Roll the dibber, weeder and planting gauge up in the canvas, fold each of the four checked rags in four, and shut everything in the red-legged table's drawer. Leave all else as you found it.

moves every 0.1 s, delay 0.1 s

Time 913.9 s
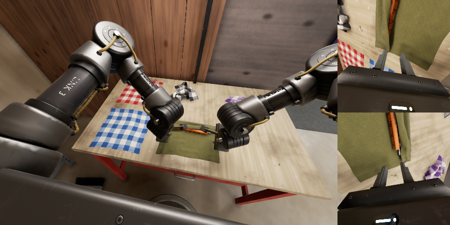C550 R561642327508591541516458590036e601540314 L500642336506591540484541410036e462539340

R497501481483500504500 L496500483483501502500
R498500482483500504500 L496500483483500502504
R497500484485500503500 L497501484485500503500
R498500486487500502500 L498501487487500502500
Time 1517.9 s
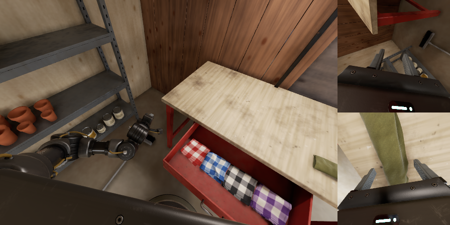C550 R710644286500600500563500577105e659555255 L476653365509560579458574448050e403618305

hold
R500502501
R499503500
R499506500
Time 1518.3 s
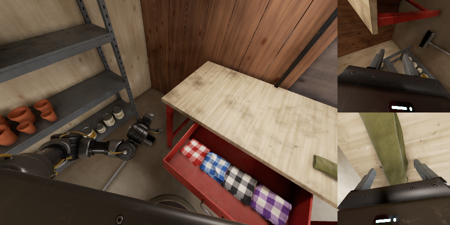C550 R709645286500600500564500577105e658555255 L476653365509560579458574448050e403618305

R499510499500500500504
R499513499
R500514499
R500514499
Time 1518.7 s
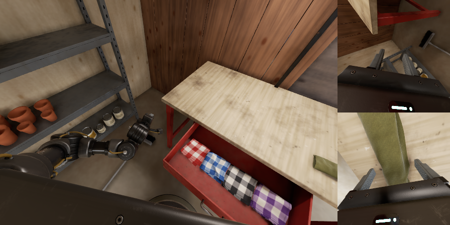C550 R709650286500600500563500577109e658558256 L476653365509560579458574448050e403618305

R499513499
R499512499
R500511500
R500509500
